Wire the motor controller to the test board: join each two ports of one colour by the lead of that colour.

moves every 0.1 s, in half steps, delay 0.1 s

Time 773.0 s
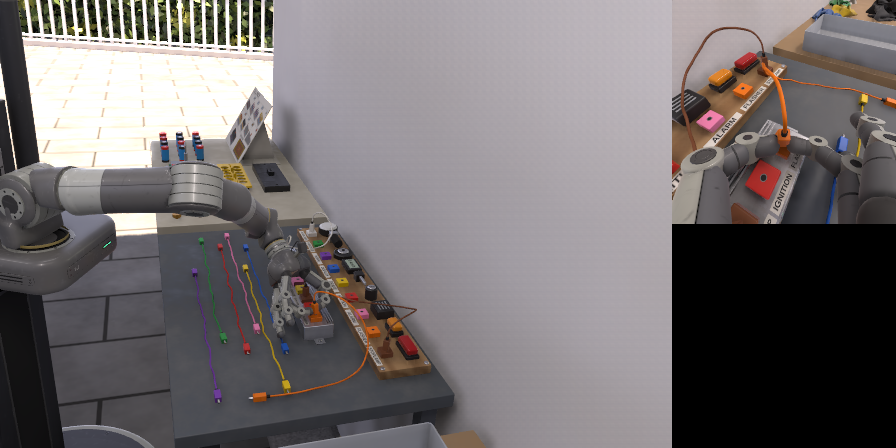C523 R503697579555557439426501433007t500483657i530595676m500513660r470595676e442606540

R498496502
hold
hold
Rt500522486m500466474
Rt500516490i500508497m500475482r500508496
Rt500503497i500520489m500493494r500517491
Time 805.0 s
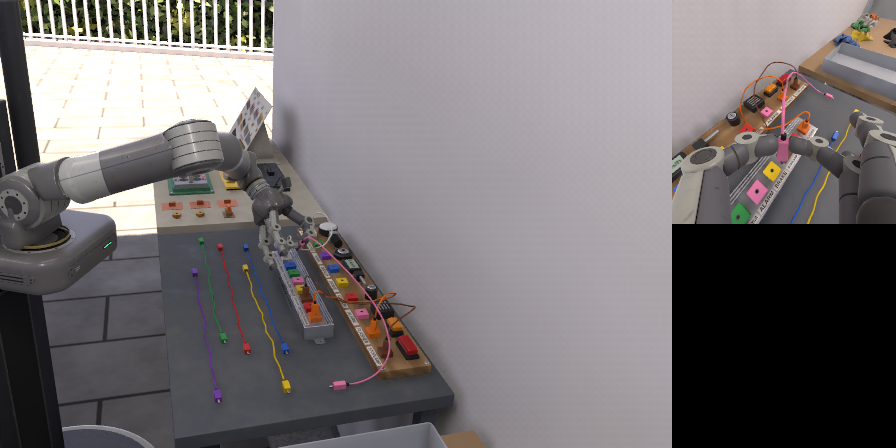C523 R493667609565556448438500421009t500482658i530594677m500514660r470595676e439589554

R508572539e518562538
R506556521e512552521
R505542510e507536507
R502530504e504524502
R500514500
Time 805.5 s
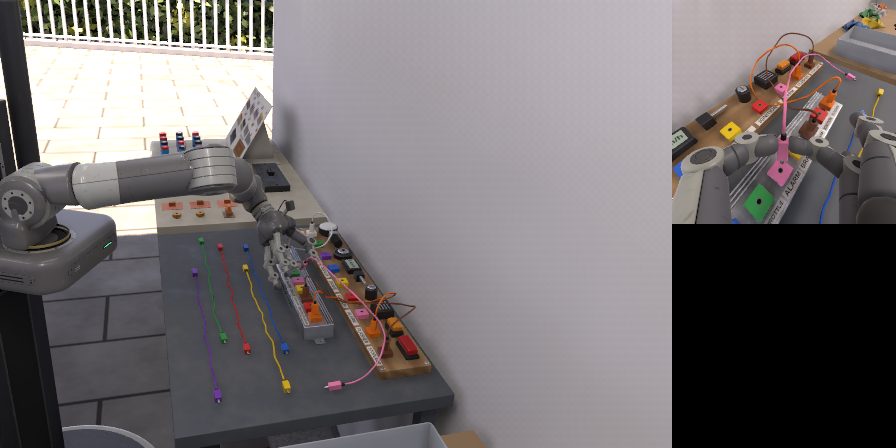C523 R495686619565556449438500421009t500482658i530594677m500514660r470595676e444604566

hold
hold
R500500498
hold
R500500500
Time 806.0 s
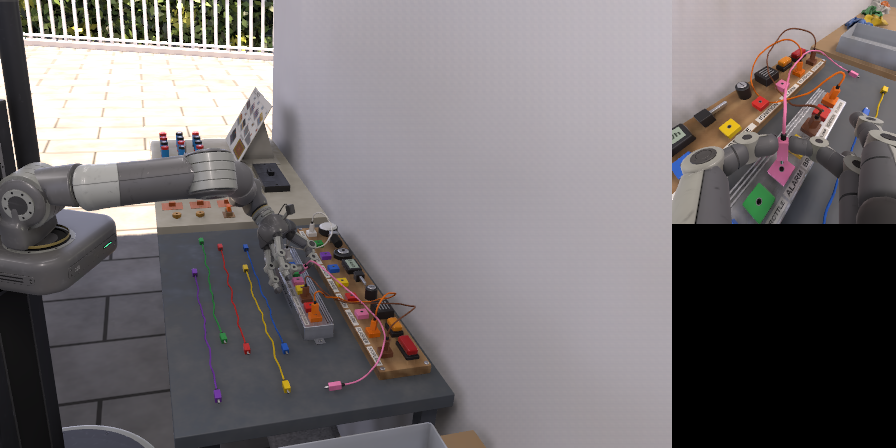C523 R495688619565556449439500421009t500482658i530594677m500514660r470595676e444606565

hold
hold
hold
R500498502
hold
R500500500
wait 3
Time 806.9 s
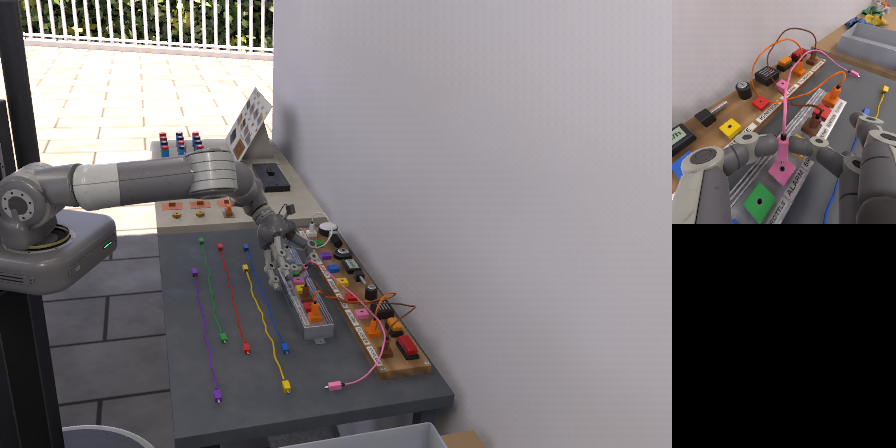C523 R495688619565556449439500421009t500482658i530594677m500514660r470595676e444606565

R496510500t500503499
R494518501m500493496
R496520500t500502499i500501499m500494496
R496518500i500502499m500494497r500502499
R496514502i500504498m500495497r500503499e502516504
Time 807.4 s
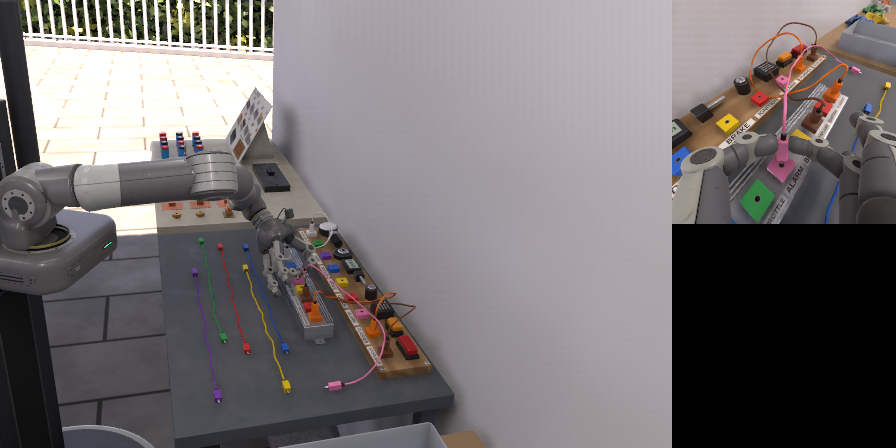C523 R494691619565556449439500421009t500481658i530594676m500514660r470595676e444607566

R496508502i500505498r500505498
R496502502i500505498r500505498
R492502505i500505498r500504498
R489502509i500504498m500495498r500503498
R489500509r500503498
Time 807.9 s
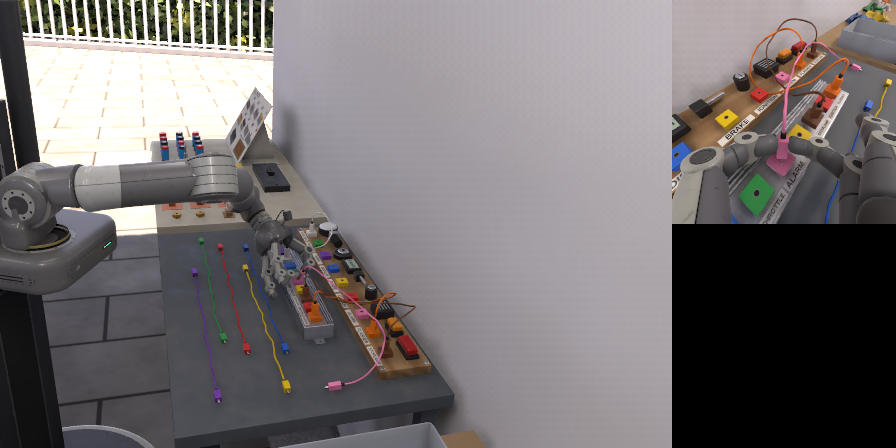C523 R493693620565556449439500421010t500481658i530601673m500514659r470601673e444609567

R489500509i500502499m500496499
R489502509i500502499r500502499
R491504509
R493504507
R496504502
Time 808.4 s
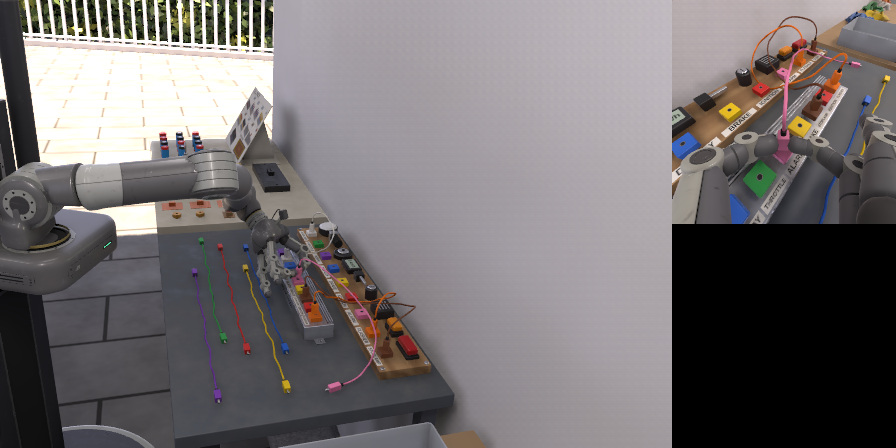C523 R490693623566556449439500421010t500481658i530604672m500514660r470604672e444608570

R502502498
R504502496
hold
hold
hold
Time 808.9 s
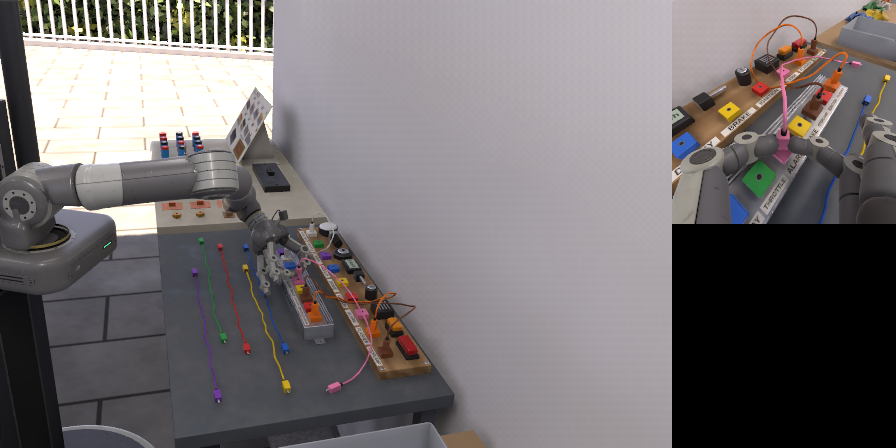C523 R490694623565556449439500421010t500481658i530604672m500514660r470604672e444608571

Ri500501499r500501499
hold
Rt500508496i500503498m500488493r500504498
Rt500515491m500477485r500503499
Rt500522486i500498501m500467475r500498501
R502502496i500494503r500494503
R502502496i500492504r500493504
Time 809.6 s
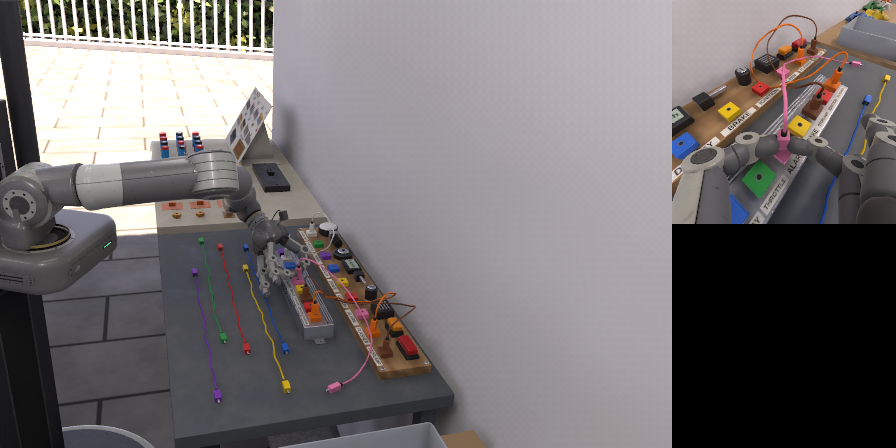C523 R490694622565556449439500421007t500483657i530605671m500513659r470605671e444608571

R502504496i500492504m500467476r500492504e502512498
R500508498i500494503
R498510502
R498514502500502500500
R498518502t500521486i500498501r500498501
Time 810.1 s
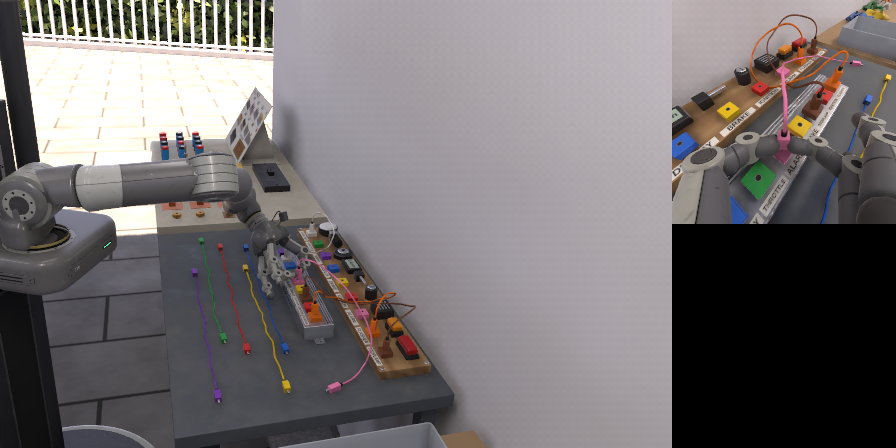C523 R490694622566556449439500421007t500483657i530596676m500513659r470596675e444609570

R498520502500500500500
R500524500
R502522500
hold
hold
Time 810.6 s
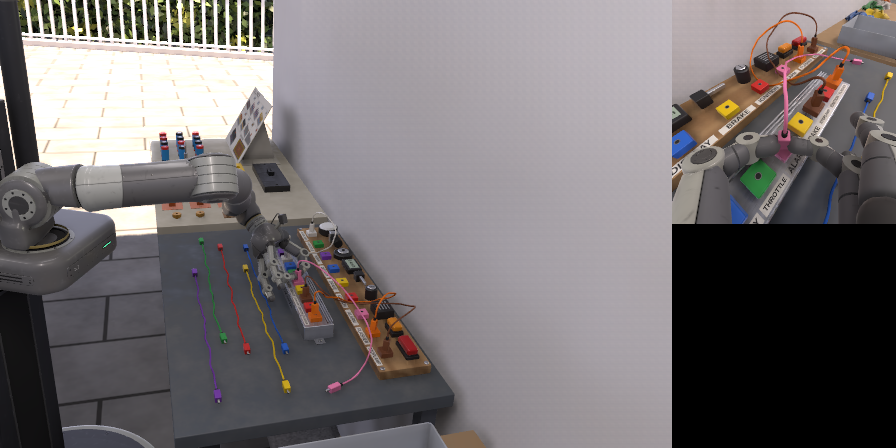C523 R490696623566555449438501421007t500483656i530595676m500514659r470595676e444610571

R500512500
R498506500
R498500502
R498496502
R498496502e500500500
Re502506496
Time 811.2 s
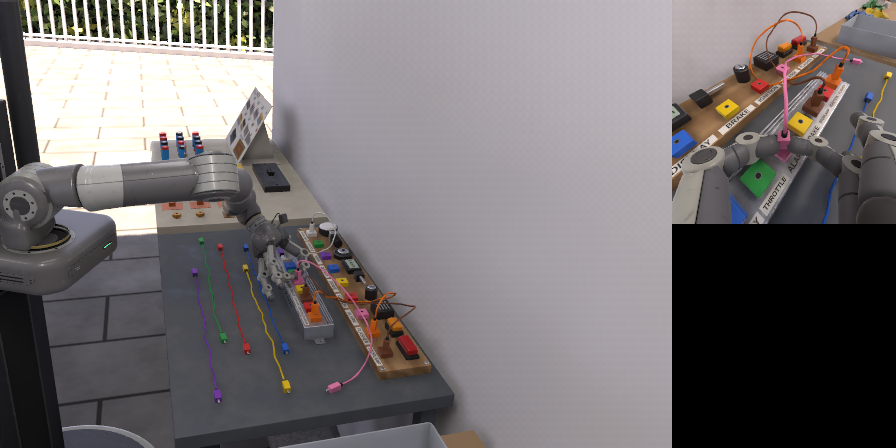C523 R490696623565556449438500421007t500483657i530595676m500514659r470595676e444609571

hold
hold
hold
Rt500515491i500508496m500475483r500507496
Rt500502498i500517491m500493495r500517491
Rt500493501i500522487m500507500r500523487
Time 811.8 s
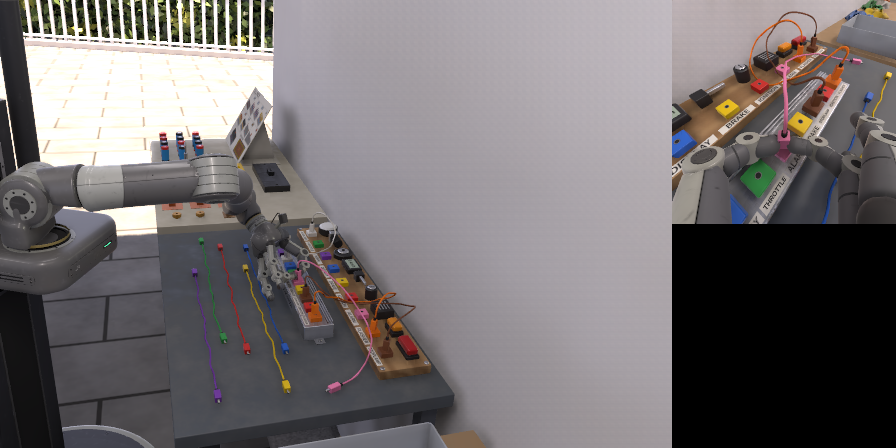C523 R490696623565556449438500421007t500483657i530596676m500514659r470596676e444610571

Rt500492502i500520487m500510501r500520487
Rt500492501i500515489m500510500r500514489
Rt500495501i500509492m500506501r500509493
R500500498t500498500i500504496m500501500
Ri500503497
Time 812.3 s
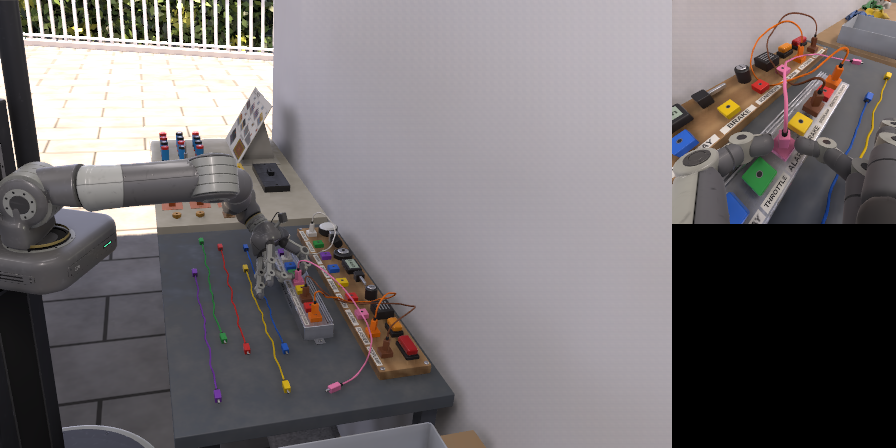C523 R490695623566556449438501421025t500475658i530622659m500524660r470623659e444610571

Rt500501500i500503497
R498498500i500503497
R491490507i500503497
R481478514i500503497
R472460519i500503497
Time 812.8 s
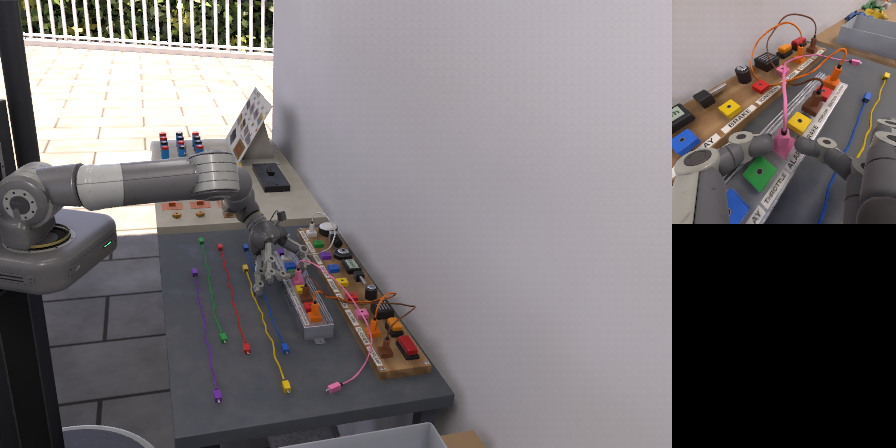C523 R488694624565556449438500421024t500475658i530620661m500523660r470624658e444609572

R467442515502500502500e489450509
R479428490507498511500i500503497e492448457
R494422458514496521500i500503497e492450404
R512436435519492526500i500503497e487456369
R523456427519486528500i500503497e476460358
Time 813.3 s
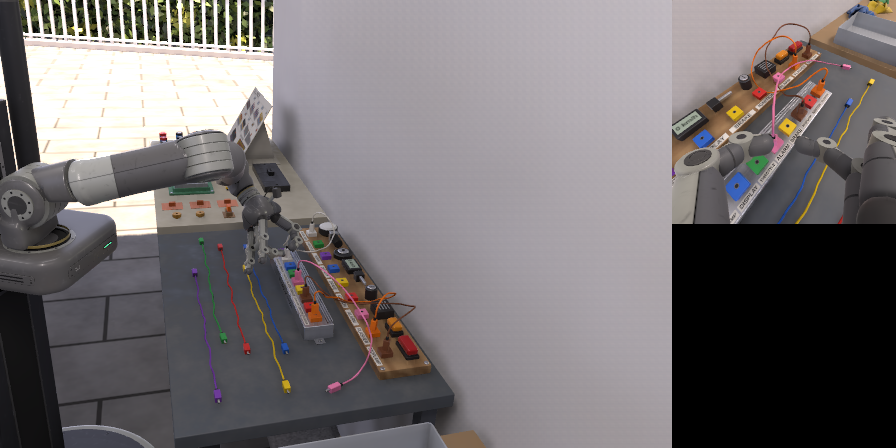C523 R483676621561566456441500419024t500475658i530617664m500523660r470623658e442596563

R528470423519482530500i500504496e464466357
R532478416519480532500e454476362
R533484412517478532500i500506495e454504366
R537490408518476536500e457542368
R540498399518474540500e458570378
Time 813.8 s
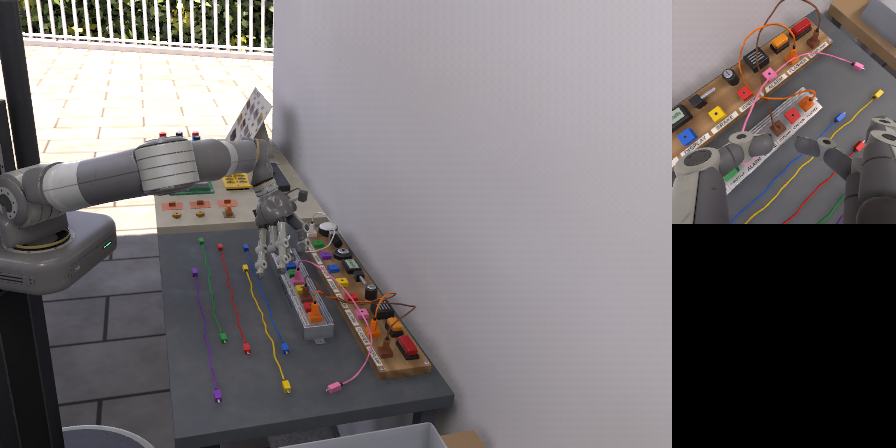C523 R491670599543588479457499410024t500475658i530616664m500523660r470623658e432589525

R543504389516472543500i500505496e462576403
R543510385515470545500i500505496e478568442
R545514387510470543500i500505496e491556471
R545520389505470534500i500505496e501544490
R541524391502470522500e501544492
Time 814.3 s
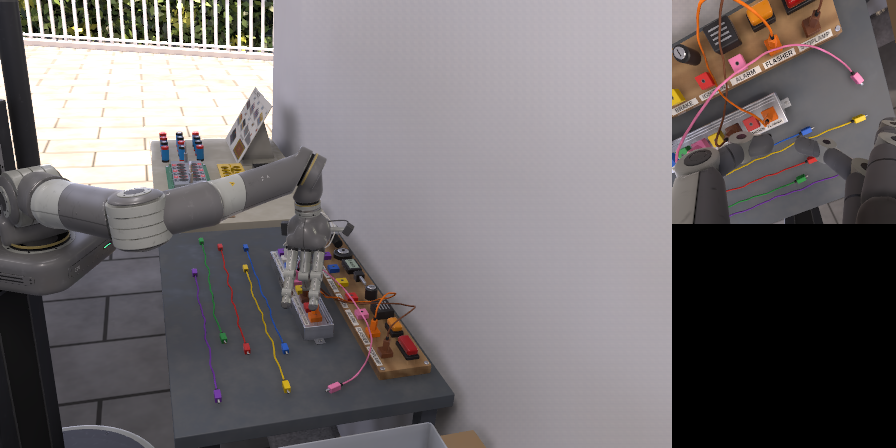C523 R502672568507600499484500401024t500475658i530622659m500523660r470623658e424607503

R539528392501470508500e494548484
R541534391498470500500i500502498e492548485
R542542393498472498500
R539548404498478498500
R532558416496486498500e496552498
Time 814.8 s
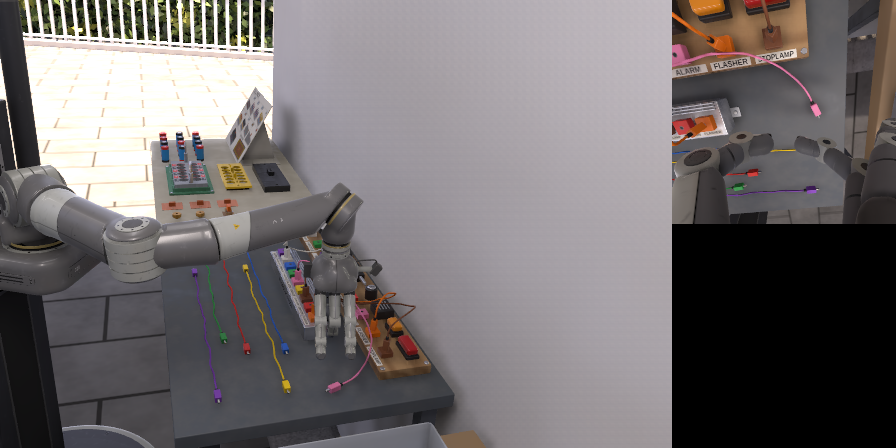C523 R513682538499600502512502401024t500475658i530623659m500523660r470623658e423621500

R525560433496492496500
R518556458
R512546477
R507536489498500498500
R504526498
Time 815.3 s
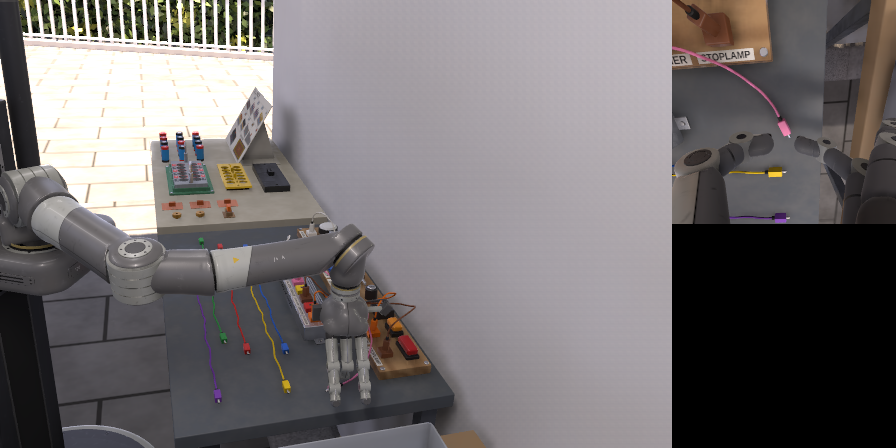C523 R518697524500600501517501401024t500475658i530623659m500523660r470623658e423632500

hold
R500500502
R500498500
hold
hold
R498504502500494500500
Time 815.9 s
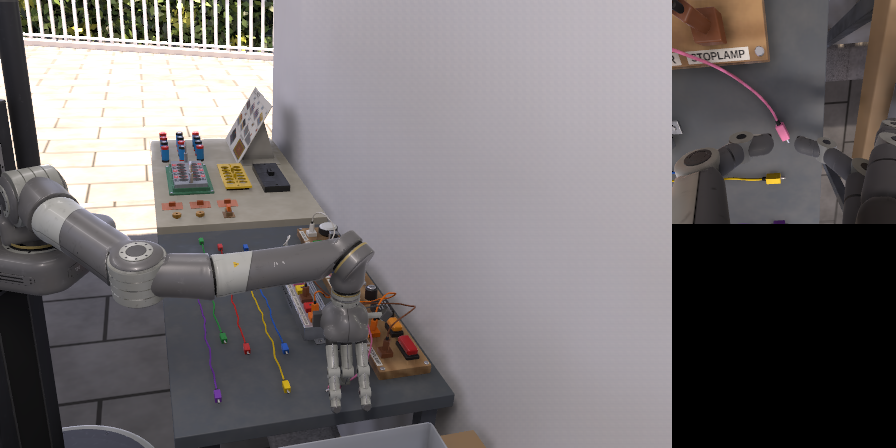C523 R519699524500600500517500401024t500475658i530623659m500523660r470623658e423633501

R498510502500486500500
R498514502500476500500e496524502
R498516502500468500500
R498520504500462500500
R500522502500460500500
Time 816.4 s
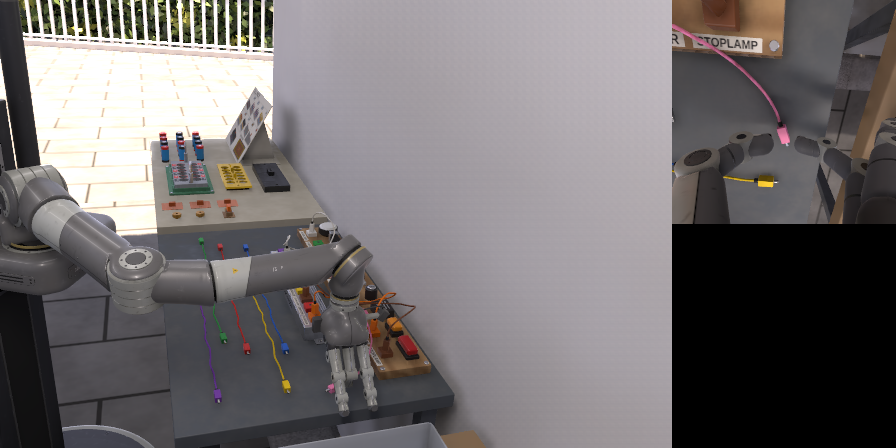C523 R518702525500600501534500406024t500475658i530623659m500523660r470623658e422637501

R500520502500464500500
R500516500498472500500
R498518500500484498500
R498522502
R500522500500500500500
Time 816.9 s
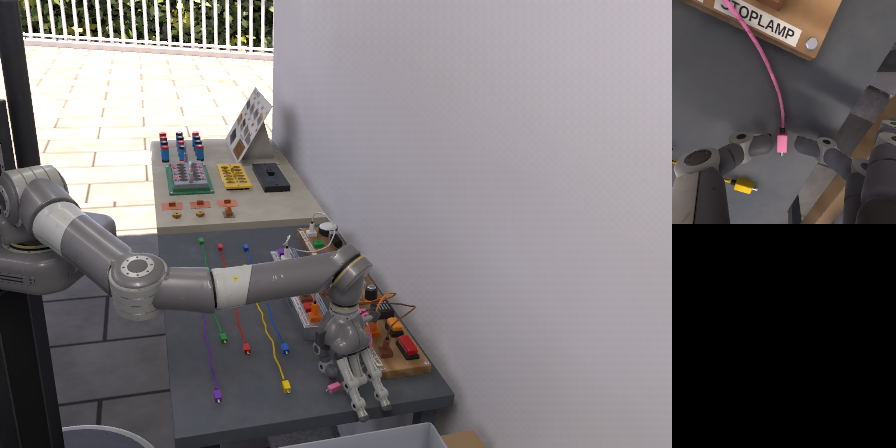C523 R518708525500600500560500420024t500475658i530623659m500523660r470623658e422641502

R500518500e501514506
R500510500
hold
hold
R500504498t500504500i500502498m500496500
hold
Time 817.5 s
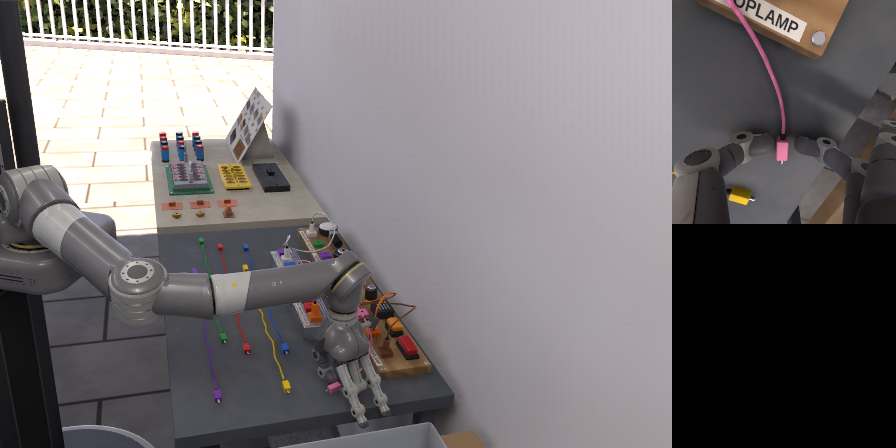C523 R518711525500600500560500420023t500476658i530623659m500523660r470623658e422644503

Rm500496500
Rt500503501m500496501
Rt500503501m500496501
Rm500496501
Rt500503500m500495500
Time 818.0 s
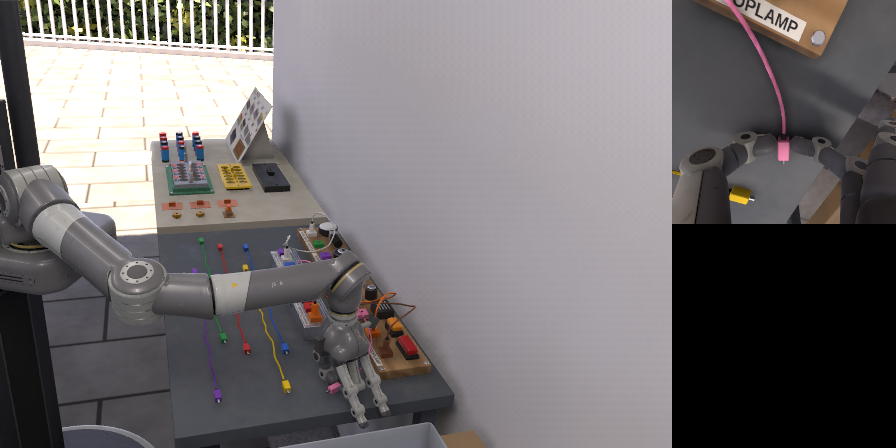C523 R518711525500600500560500420013t500480658i530622659m500516660r470623658e422644502

Rt500499500m500499500
Rt500501499i500501499m500497498r500499500
Rt500503498i500497502m500494497r500496504
Ri500493506m500494497r500492507
R500504502t500504498i500492506m500493497r500492506
Ri500494504r500492506
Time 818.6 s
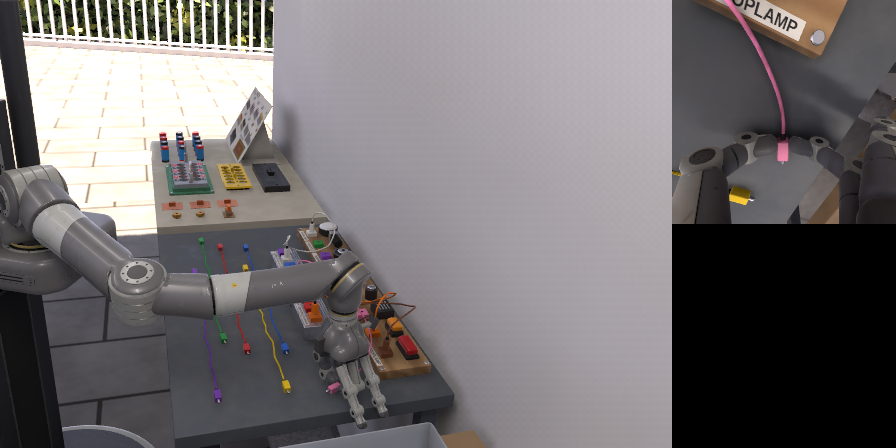C523 R518711525500600500560500420010t500481657i530615665m500514659r470617663e422644502

Rt500504499i500495503r500493505
R500498502i500493504r500492505
R500492502i500492505
R500486500i500492505r500495503
R500480500i500493504r500495503
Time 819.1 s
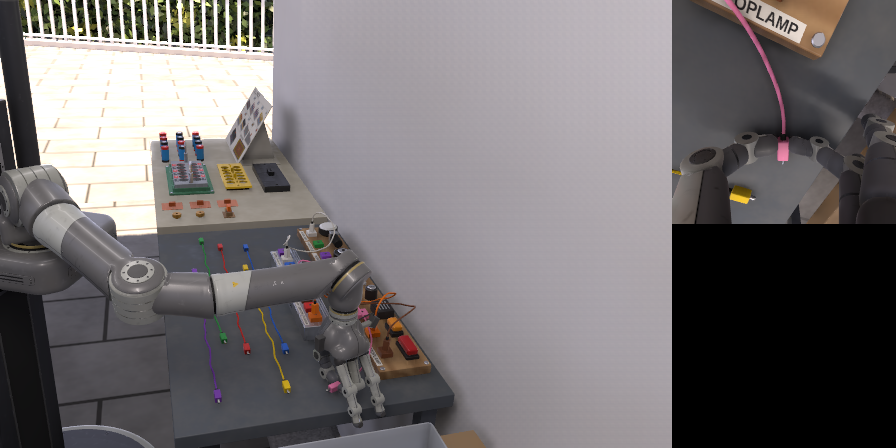C523 R518710525500600500560500420009t500482657i530605672m500514659r470606671e422643502

R500474500
R500466500
R500464498i500498501r500498501
R500470498e504488500
R500480498
